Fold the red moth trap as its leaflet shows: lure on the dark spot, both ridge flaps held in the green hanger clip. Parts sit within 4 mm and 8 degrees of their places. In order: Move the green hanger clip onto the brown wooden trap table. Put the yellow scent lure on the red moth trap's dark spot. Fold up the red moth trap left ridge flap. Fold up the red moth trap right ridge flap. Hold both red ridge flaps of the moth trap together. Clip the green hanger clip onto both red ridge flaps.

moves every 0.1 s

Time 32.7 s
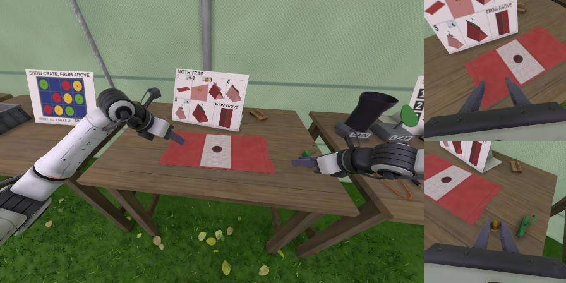C542 R584609339480574564595500530026e630520240 L462595358527582551588500453060e395577280 E506541

R513486468506500502500
R508490478504500501500
R509493483503500500500
R508493484503500501500
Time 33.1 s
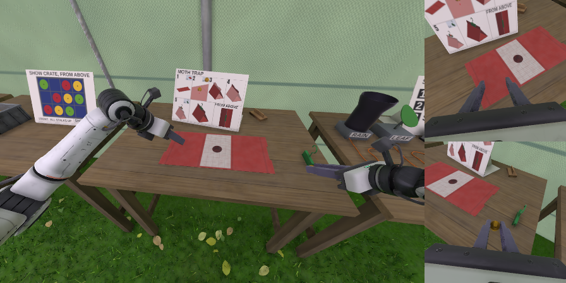C542 R589603328479568570595499530026e637536216 L462595358527582551588500453060e395577280 E506541

R502493484502500502500e492570463
R493494489502500501500e492541480
R488496496
R488499502
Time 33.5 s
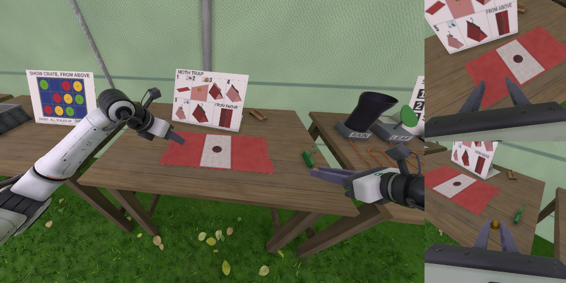C542 R587601323478566572595500530026e634555207 L462595358527582551588500453060e395577280 E506541

R490501505e505481514
R490501506499500500500e503491515
R490501506e500505513
R490501507499500500500e497520511
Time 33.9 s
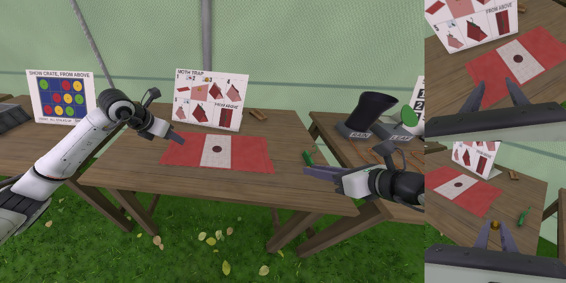C542 R583601325478567571596500529026e635552213 L462595358527582551588500453060e395577280 E506541

R490502507
R489502507
R486502509499500500500
R474504516497501499500
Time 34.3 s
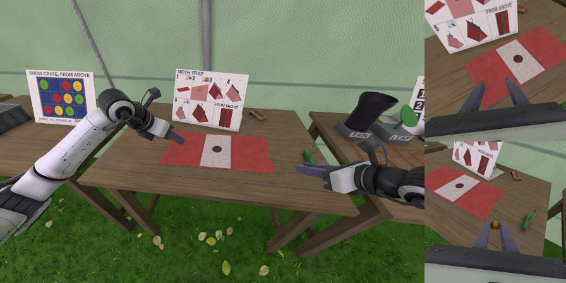C542 R577602329478568570596500530026e632565218 L462595358527582551588500453060e395577280 E506541

R462506524496501499500
R456506527497500499500e468539555
R456506526497500499500e468524553
R457505526497501499500
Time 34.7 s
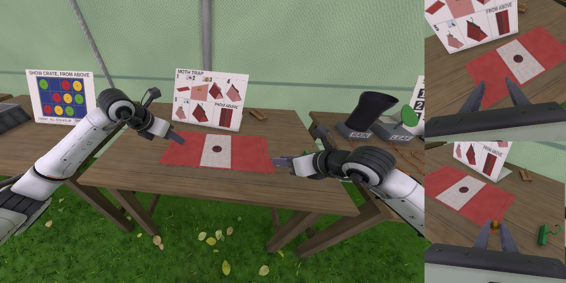C542 R559605340480572566596500529026e619582241 L462595358527582551588500453060e395577280 E506541

R457505526497501499500
R457506526496500499500
R457506526496500499500
R457506526497500499500
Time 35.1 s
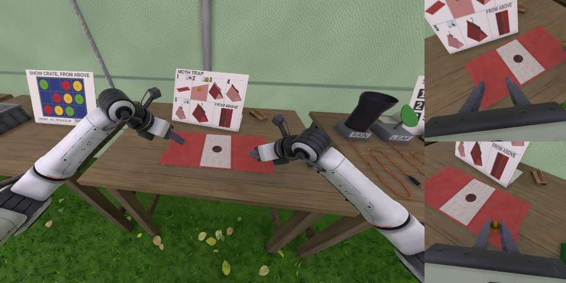C542 R540608351482577562596500528026e601586261 L462595358527582551588500453060e395577280 E506541

R458506526497501499500
R458506526497501499500
R459507525497500500500
R463509523498500500500
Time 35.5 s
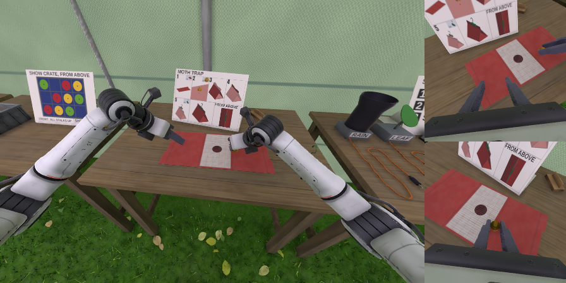C542 R521611363484580557596500528026e583584275 L462595358527582551588500453060e395577280 E506541

R468510520
R471512518e478489514
R476513517e485485513
R481514514e486491508
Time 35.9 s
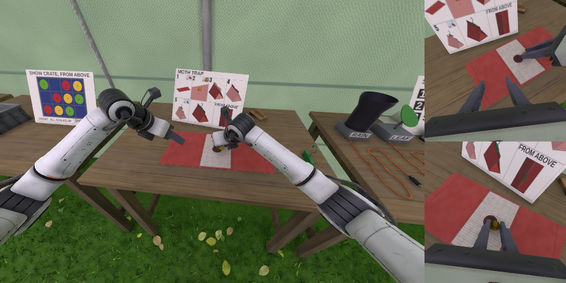C542 R508616371485581557596499527026e571579282 L462595358527582551588500453060e395577280 E506541

R486513510
R493509505
R498505502
hold
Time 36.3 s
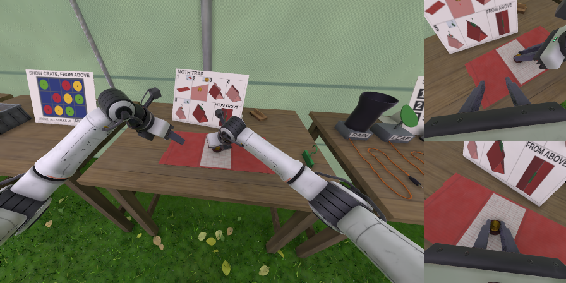C542 R504620374484580557596500528026e567578283 L462595358527582551588500453060e395577280 E506541

hold
hold
R501501500
R502503499
R502503499
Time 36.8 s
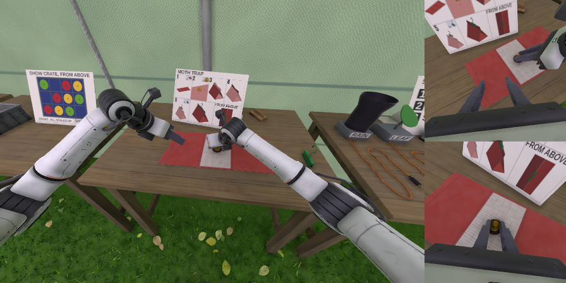C542 R505620374484580557596500528026e568579282 L462595358527582551588500453060e395577280 E506541

R501502500500500500524
hold
hold
hold
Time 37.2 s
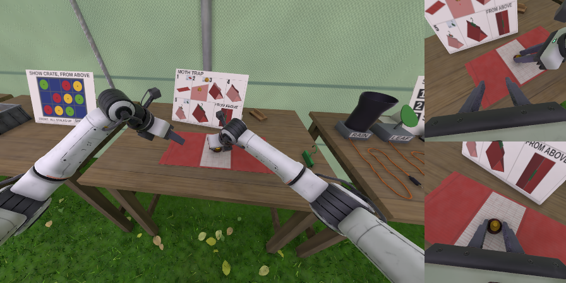C542 R505621374484580557596500528050e568579282 L462595358527582551588500453060e395577280 E506541

hold
hold
hold
R500496498
R502492496499500500540
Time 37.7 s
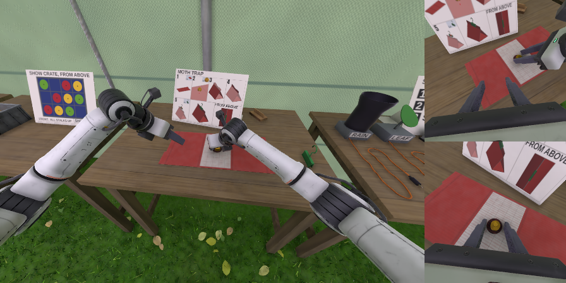C542 R505620373484580557596500528050e568579282 L462595358527582551588500453060e395577280 E506541

R508487491497501500540
R517485486495503500540 L501501500
R529490483491505500540 L506503499
R539497481486506499540 L514507498
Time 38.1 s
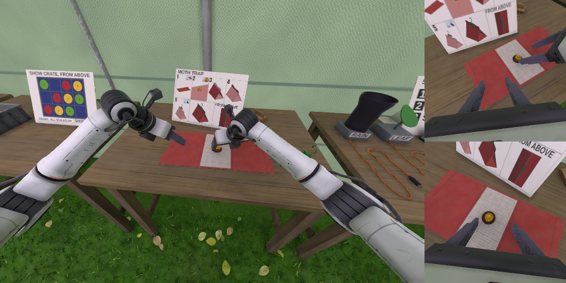C542 R515615367487586549597503522106e574577282 L464596358527582551588500453060e396577280 E506541

R545501481484507499532 L528514497
R546501481483508499500 L540520496e528515509
R547501480483508499500 L546523495
R546501480483508499500 L547524495
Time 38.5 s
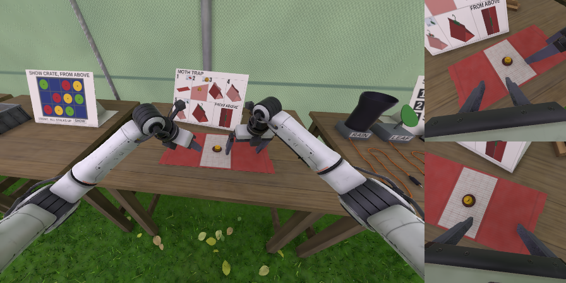C542 R535615358492596528599505510128e582574282 L481605356527582550588500453060e406583283 E506541

R545501480483508500500 L548523495
R542502480483508499500 L547524495
R532508485484506499500 L541524496
R520514490486503500500 L532524496
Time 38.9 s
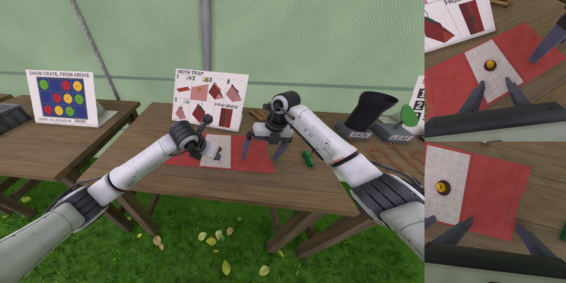C542 R551617351494600505600506498128e586570282 L500616354527582550588500453060e420588286 E506541

R509516495490501500500 L519521498
R501515499495501499500 L507517499
R498510500498500499500 L501511499
R499505500 L500505499
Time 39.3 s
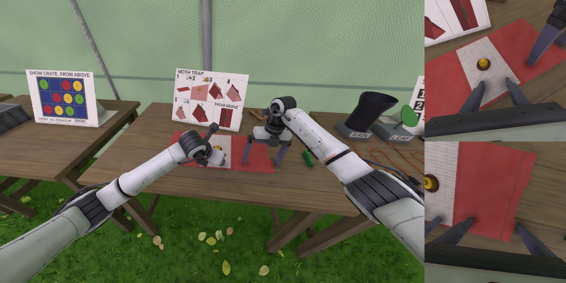C542 R552623350494600497600505498128e583569284 L504622354527582551588500453060e424590284 E506541

R500502501 L500503500
hold
hold
R495502502
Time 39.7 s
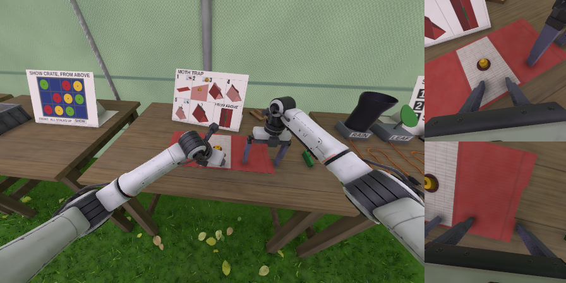C542 R552623350495600497600505497128e583569284 L504622354527582551588500453060e423590284 E506541

R491502503
R491502503
R494502502501500501500
R495501502508500501500e508514491
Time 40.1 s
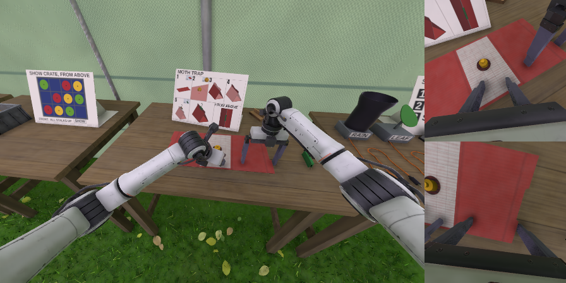C542 R550623351496600499600504496128e581569285 L504622354527582551588500453060e423590284 E506541

R495500502514500501500
R496499503516505501500
R496498505515510501500
R497495505515510500500
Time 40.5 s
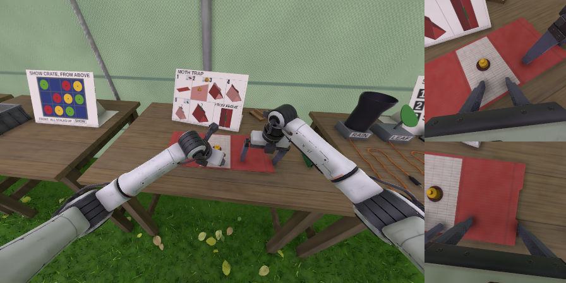C542 R549622353499597523599504488128e589577278 L503622354527582551588500453060e423590284 E506541

R497491504515508500500
R496486501514504500500
R495481500512502499500
R493477500507501500500
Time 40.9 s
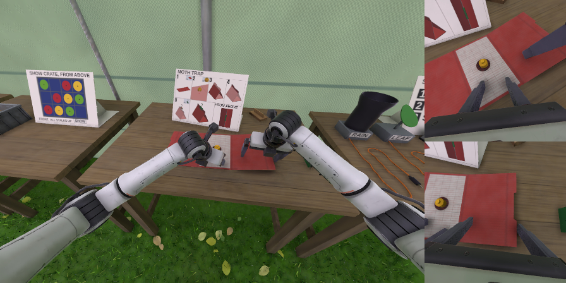C542 R549616353504591541598504482128e594580273 L503622354527582551588500453060e423590284 E506541

R492474500e502488507
R490472501501499503500e503482510
R488472501500499505500
R486471501500500506500
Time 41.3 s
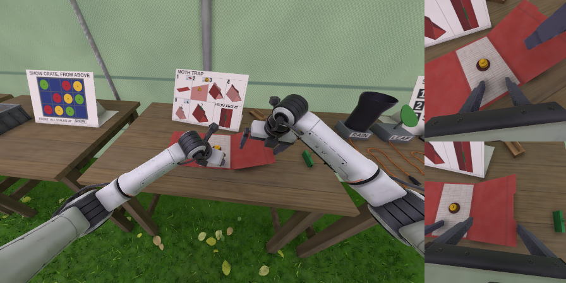C542 R546603354500591542598508483128e594574276 L503622354527582551588500453060e423590284 E506541

R485471502501500506500
R483473502501499506500
R482475502501499506500
R482477501501498505500
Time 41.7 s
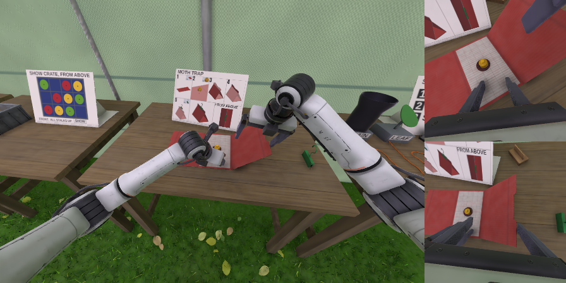C542 R539592354493590543597516484128e592570280 L503622354527582551588500453060e423590284 E506541

R481480500501496505500
R480482500501496505500
R480484500501496505500
R488491500
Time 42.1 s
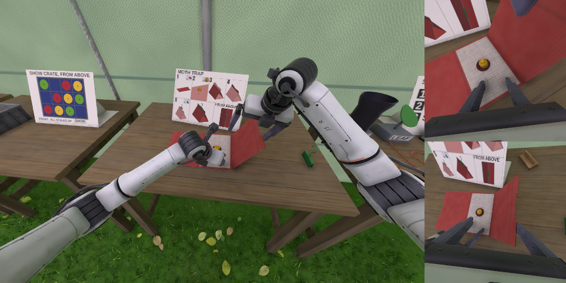C542 R531584354485589544597522490128e588567283 L504622354527582551588500453060e423590284 E506541

hold
hold
R500501501500500501460
R499501501500500501460
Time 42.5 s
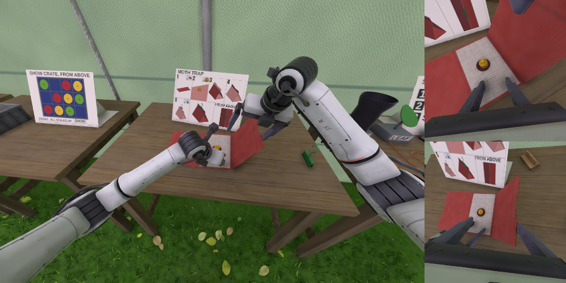C542 R531584354484588544597522490128e588566283 L504622354527582551588500453060e423590284 E506541

R500501500500500500460
R500500500
R500500501500500500460
R499501501500500501460
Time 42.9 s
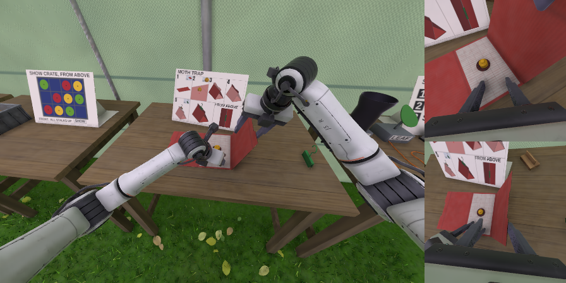C542 R531584354485588544597522490062e588566283 L504622354527582551588500453060e423590284 E506541

R499501501500500501460
R500500500500500500460
R500500500500500500468
hold
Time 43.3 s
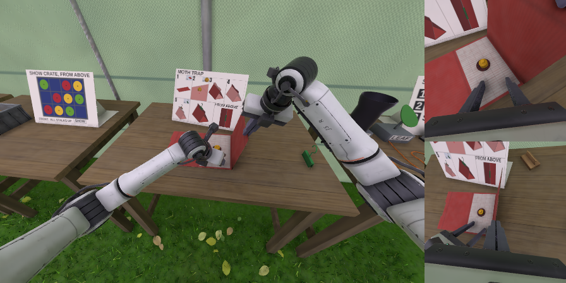C542 R531584354484588544597522490001e588566283 L504622354527582551588500453060e423590284 E506541

hold
R500503501500500500500
R500505501
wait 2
R499505501 L500500499
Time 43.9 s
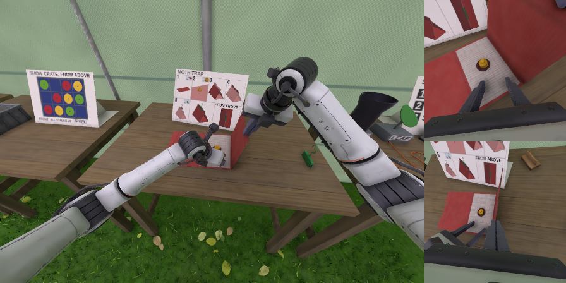C542 R531584354484588544597523490001e588567283 L504622354527582551588500453060e423590284 E506541

L499496499499500500500
L491488501497499501500
L480483501494497502540
L466485501490494503540
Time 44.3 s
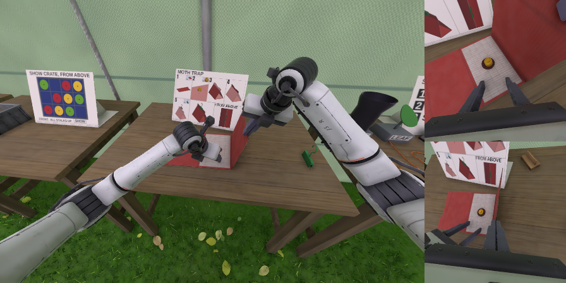C542 R531584354484588544597523490001e588567283 L497617354524585546590499456060e422588286 E506541

L456491501486493503540
L451496501485493503540e487489504
L450500501485492504540
L450502500484492504540e484483506
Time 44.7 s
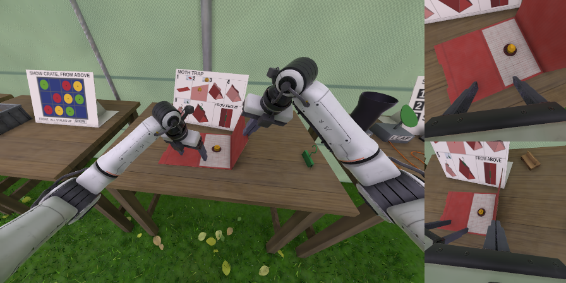C542 R531584354484588544597523490001e588567283 L476615354515595528594495467111e416583288 E506541

L451502500484492504527e481478507
L451502500485492504500e484480506
L455504500485493504500e487479506
L467510500486495504500e495482507
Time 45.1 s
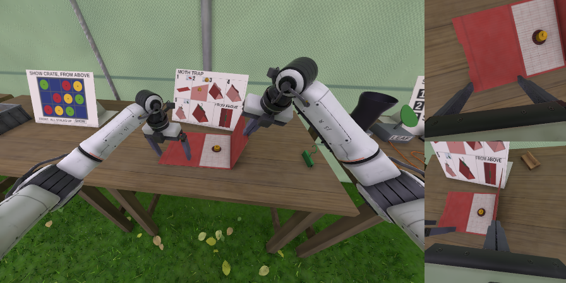C542 R531584354484588544597523490001e588567283 L456617354508599507598494479128e409574291 E506541

L481516500488497504500e503487508
L493517500492498503500e505491507
L499514500496499501500
L501509500498500500500
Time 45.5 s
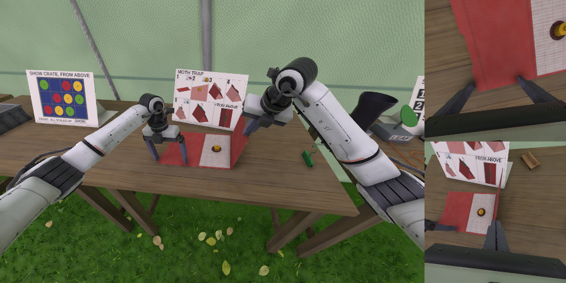C542 R531584354484588544597523490001e588567283 L453623353505600496598494482128e410570293 E506541

L501506500
hold
hold
L505503501
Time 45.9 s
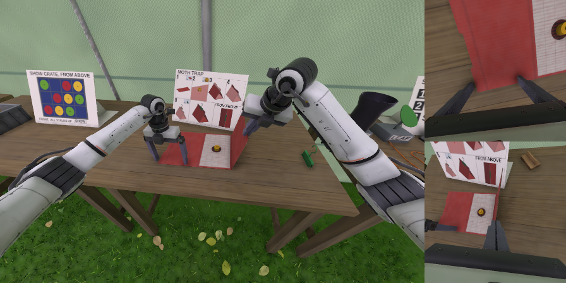C542 R531584354484588544597523490001e588567283 L453623353504600496598495483128e410570294 E506541

L509502502
L510502501500501499500
L506502501501501499500
L505501500508501497500
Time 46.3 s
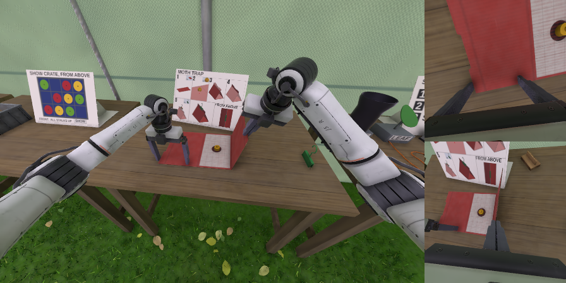C542 R531584354484588544597523490001e588567283 L455624354503600498598497483128e412570294 E506541

L505500501514499495500
L505499503515495495500
L505498505514490496500
L504495505515490497500
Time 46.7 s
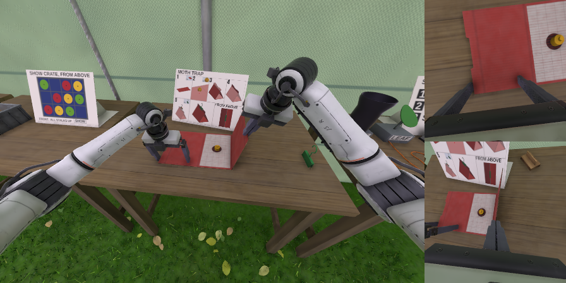C542 R531584354484588544597523490001e588567283 L455623355505598521600496492128e403574287 E506541

L503491504516492497500
L504485502517495497500
L505480499517498498500
L507475498515500498500
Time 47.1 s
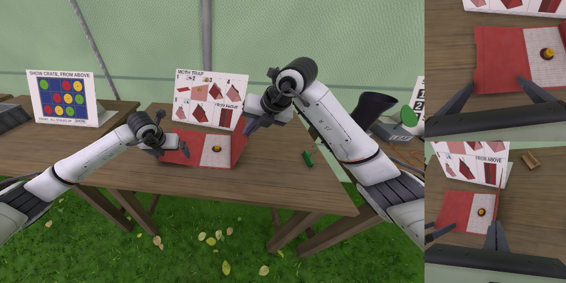C542 R531584354484588544597523490001e588567283 L456616355505589545600496497128e396576281 E506541

L508473498511500498500
L510473499507500498500
L512473499505500499500
L515472498506500499500
